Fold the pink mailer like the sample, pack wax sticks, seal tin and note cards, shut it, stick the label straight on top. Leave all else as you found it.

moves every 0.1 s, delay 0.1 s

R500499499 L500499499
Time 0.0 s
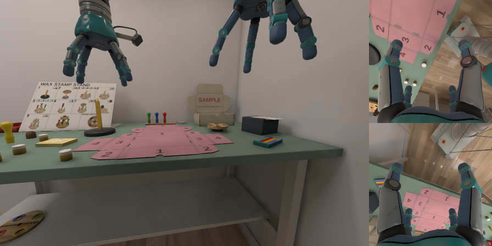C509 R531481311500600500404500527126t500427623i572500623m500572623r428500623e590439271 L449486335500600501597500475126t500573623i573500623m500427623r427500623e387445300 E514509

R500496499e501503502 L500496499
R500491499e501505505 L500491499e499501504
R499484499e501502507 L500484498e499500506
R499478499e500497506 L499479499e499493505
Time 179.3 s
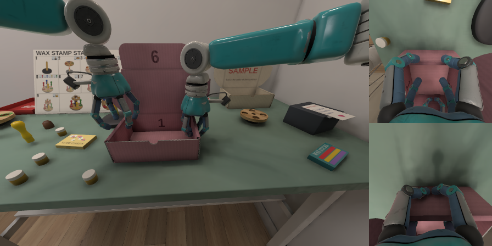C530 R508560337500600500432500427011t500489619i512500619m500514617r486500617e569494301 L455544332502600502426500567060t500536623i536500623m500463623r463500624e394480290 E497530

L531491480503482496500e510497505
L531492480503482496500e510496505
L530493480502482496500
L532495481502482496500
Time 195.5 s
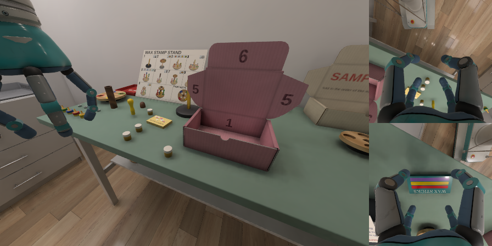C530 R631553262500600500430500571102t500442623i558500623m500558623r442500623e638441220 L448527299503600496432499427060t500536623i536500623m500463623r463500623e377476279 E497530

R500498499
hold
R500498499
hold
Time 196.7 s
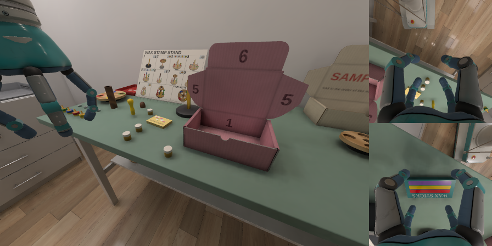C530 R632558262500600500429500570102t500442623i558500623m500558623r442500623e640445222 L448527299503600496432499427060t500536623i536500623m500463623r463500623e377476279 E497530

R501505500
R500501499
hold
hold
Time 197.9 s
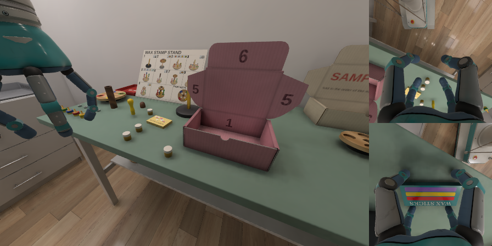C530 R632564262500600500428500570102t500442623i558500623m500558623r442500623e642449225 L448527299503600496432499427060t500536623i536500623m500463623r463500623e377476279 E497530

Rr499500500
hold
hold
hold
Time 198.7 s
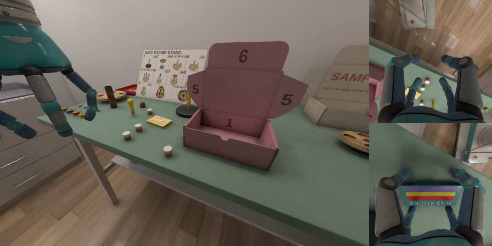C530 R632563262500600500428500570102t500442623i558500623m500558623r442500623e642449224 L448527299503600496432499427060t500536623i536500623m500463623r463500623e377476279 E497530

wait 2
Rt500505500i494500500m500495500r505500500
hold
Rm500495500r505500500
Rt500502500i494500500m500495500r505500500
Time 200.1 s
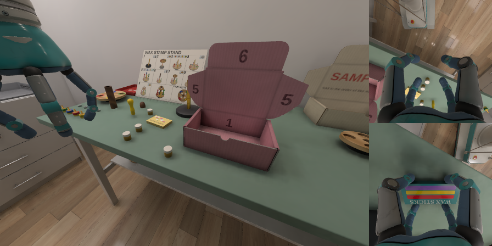C530 R632563262500600500428500570078t500452623i544500623m500544623r456500623e641448224 L448527299503600496432499427060t500536623i536500623m500463623r463500623e377476279 E497530

Rt500505500i501500500m500501500r505500500
Rt500501500i498500500m500499500r501500500
Rt500503500i491500499m500492499r506500499
Rt500507499i486500498m500486498r511500498
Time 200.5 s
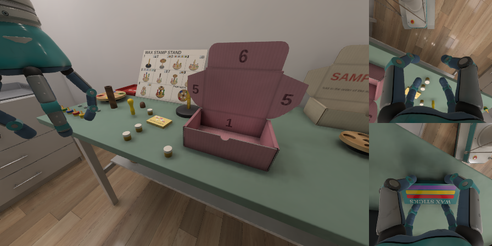C530 R632563262500600500428500570075t500456623i544500623m500544623r459500623e641448224 L448527299503600496432499427060t500536623i536500623m500463623r463500623e377476279 E497530

Rt500510498i484500497m500484497r515500497
hold
Rm500486498r513500498
Rt500508499
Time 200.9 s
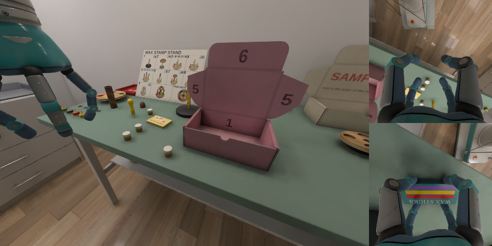C530 R632563262500600500428500570070t500457623i541500623m500541623r460500623e641448224 L448527299503600496432499427060t500536623i536500623m500463623r463500623e377476279 E497530

hold
hold
hold
hold
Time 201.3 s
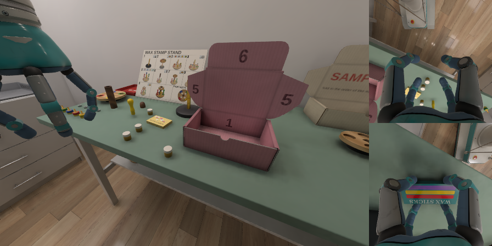C530 R632563262500600500428500570070t500457623i541500623m500541623r460500623e641448224 L448527299503600496432499427060t500536623i536500623m500463623r463500623e377476279 E497530

R500493500
R500485500
R500474499
R500464499
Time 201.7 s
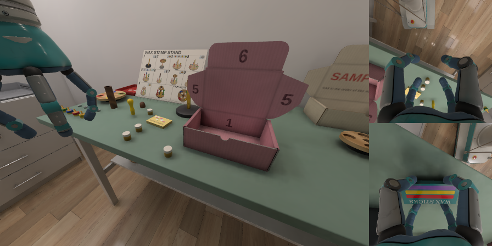C530 R632560262500600500428500570070t500457623i541500623m500541623r460500623e640446223 L448527299503600496432499427060t500536623i536500623m500463623r463500623e377476279 E497530

R500456500
R499454503500499500500
R493462512
R485473522
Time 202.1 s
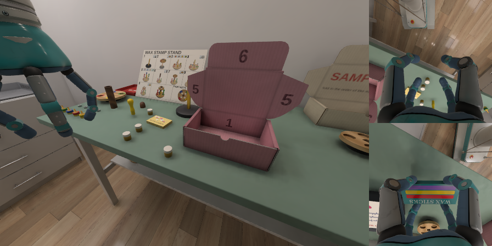C530 R632545262500600500428500570070t500457623i541500623m500541623r460500623e634435215 L448527299503600496432499427060t500536623i536500623m500463623r463500623e377476279 E497530

R479485533
R475492540
R473496542
R472496541500501500500
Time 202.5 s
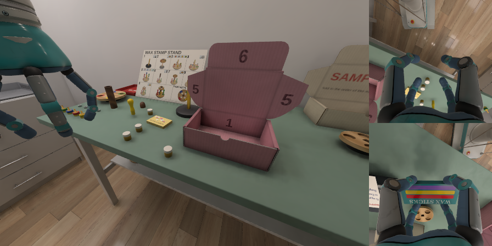C530 R623535276500600500428500569070t500457623i541500623m500541623r460500623e637439219 L448527299503600496432499427060t500536623i536500623m500463623r463500623e377476279 E497530

R467496536501503500500
R462497530501504500500
R458498526500505500500
R456499524500506500500
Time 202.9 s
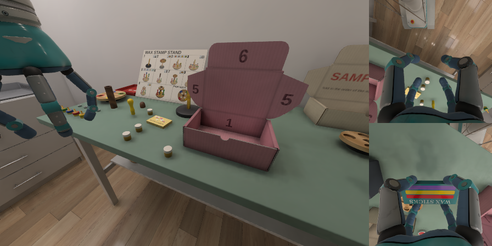C530 R609534292500600500431500572070t500457623i541500623m500541623r460500623e643455234 L448527299503600497432499427060t500536623i536500623m500463623r463500623e377476279 E497530

R455499523501507500500e492534546
R454498522501507500500
R454498522500506500500
R455499522500506500500
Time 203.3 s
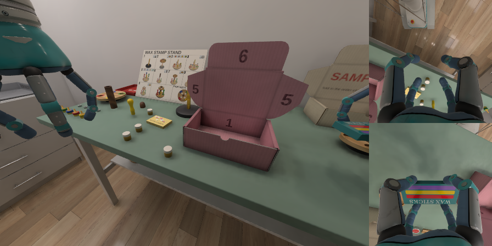C530 R590534303500600500438500578070t500457623i541500623m500541623r460500623e641471253 L448527299503600497432499427060t500536623i536500623m500463623r463500623e377476279 E497530

R455499522500507500500
R454499522501507501500
R455499522501506501500
R455499522500506500500i486501498m501486498r513501498
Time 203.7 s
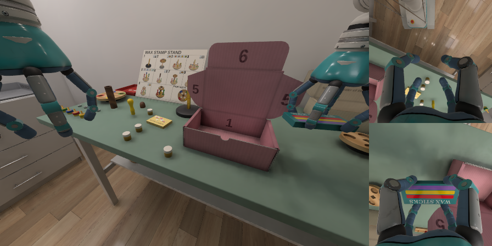C530 R570534314500600500446500584070t500457623i541500623m500541623r460500623e630481273 L448527299503600496432499427060t500536623i536500623m500463623r463500623e377476279 E497530

R455499522500507500500i486501498m501486498r513501498
R454499522500507500500i486501497m501486497r513501497
R455498522501506500500i486501497m501486497r513501497
R455498521501506500500i486501497m501486497r513501497
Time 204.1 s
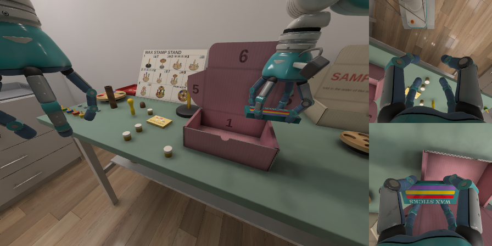C530 R550534324500600500454500589070t500457623i541500623m500541623r460500623e613486288 L448527299503600496432499427060t500536623i536500623m500463623r463500623e377476279 E497530

R455498521500507501500i486501498m501487498r512501498
R456499521500506501500i486501498m502487498r512501498
R465499517501505500500i486501498m502487498r512501498
R475498512501504500500i486501497m502487497r512501497
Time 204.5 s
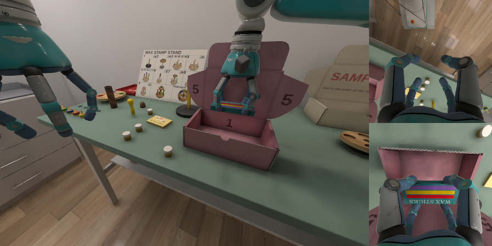C530 R531534334500600500463500593070t500457623i541500623m500541623r460500623e593488298 L448527299503600496432499427060t500536623i536500623m500463623r463500623e377476279 E497530

R488498505i486501497m502486497r512501497
Ri486501497m502486497r512501497
R500499499i486501497m502487497r512501498
Ri486501497m502487497r512501498
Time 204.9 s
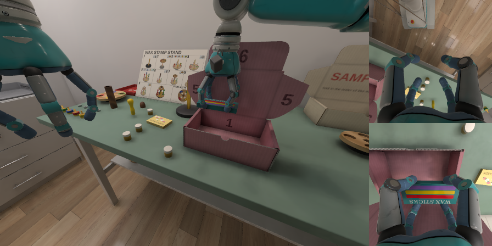C530 R524534338500600500466500594070t500457623i541500623m500541623r460500622e586487300 L448527299503600496432499427060t500536623i536500623m500463623r463500623e377476279 E497530

R500500499i486501497m502487497r512501498
R500505499i486501497m502487498r513501498
R500512499i486501497m502487498r513501498
R500521499i486501497m502487498r513501498
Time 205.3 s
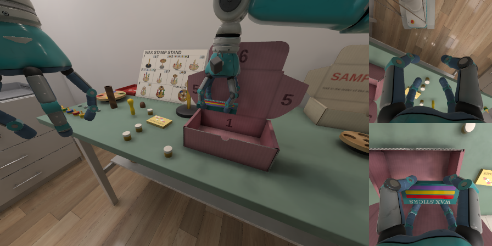C530 R524536338500600501466499594070t500457623i541500623m500541623r460500623e586488300 L448527299503600496432499427060t500536623i536500623m500463623r463500623e377476279 E497530

R500527499i486501498m502486498r512501498e499512498
R500529499i486501498m502486498r512501498e500512497
R500527499i486501498m502486498r513501498
R500525499i486501497m502486498r512501498
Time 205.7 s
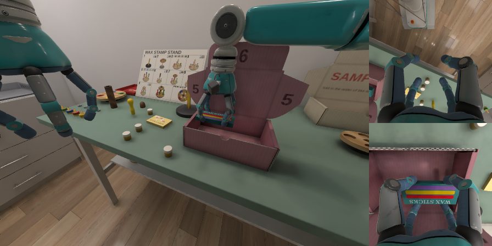C530 R524547338500600500466500594070t500457623i541500623m500541623r460500623e585493299 L448527299503600496432499427060t500536623i536500623m500463623r463500623e377476279 E497530

R500525498499500500500i486501497m502486498r512501498
R500519499i486501497m502486498r512501498
R500512499i486501498m502486498r512501498
R500505499i486501497m502486497r512501498
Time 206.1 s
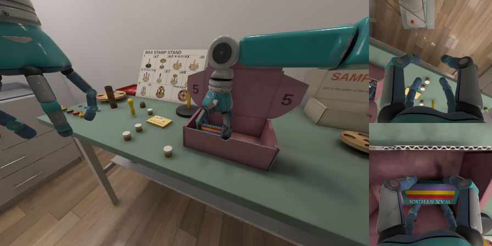C530 R524558338500600499466501594070t500457623i541500623m500541623r460500623e584498298 L448527299503600496432499427060t500536623i536500623m500463623r463500623e377476279 E497530

Ri486501497m502486497r512501498
Ri486501497m502486497r512501498
Ri486501498m502486498r512501498
R500499499i486501498m502486498r512501498
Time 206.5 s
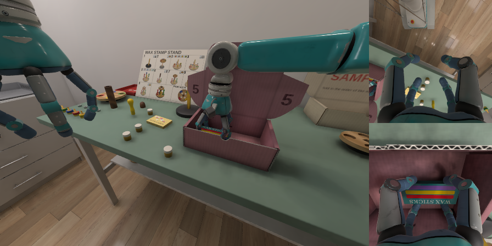C530 R524560338500600500466500594070t500457623i541500623m500541623r460500623e584499298 L448527299503600496432499427060t500536623i536500623m500463623r463500623e377476279 E497530

R500501499i486501498m502486498r512501498
R500503499i486502497m502486497r512502498
R500504499i486502497m502486497r512502498
R500504499i486502497m502486497r512502498
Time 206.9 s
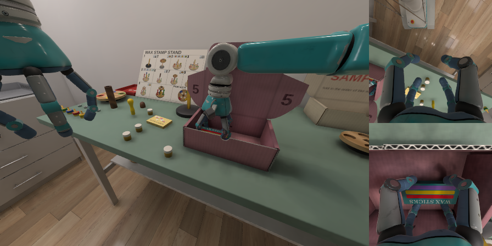C530 R524561338500600500466500594070t500457623i541500623m500541623r460500623e583500298 L448527299503600496432499427060t500536623i536500623m500463623r463500623e377476279 E497530

R500504499i486502497m502486497r512502498
R500504500i486502497m502486497r512502498
R500498499i486502498m502487498r512502498
Ri486501498m502487498r512502498
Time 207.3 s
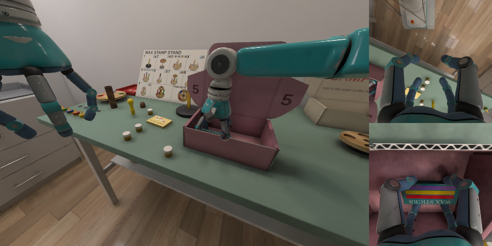C530 R524563338500600500466500594070t500457623i541500623m500541623r460500623e583501298 L448527299503600496432499427060t500536623i536500623m500463623r463500623e377476279 E497530

Ri486502498m502487498r512502498
Ri486502498m502486498r512502498
Ri486502498m502486498r512502498
Ri486502497m502486498r512502498
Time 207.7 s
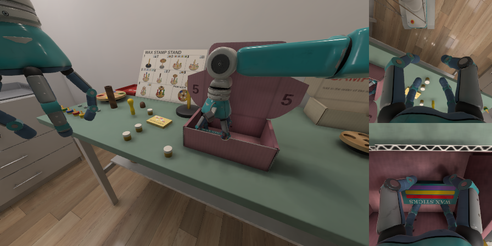C530 R524562338500600500466500594070t500457623i541500623m500541623r460500623e583501297 L448527299503600496432499427060t500536623i536500623m500463623r463500623e377476279 E497530

R500499500t500506499i488501498m502489498r510501498
Rt500502500i496500500m501496500r504500500
Rt500499500i501500500m500501500r499500500
Rt500498500i502500500m500502500r498500500
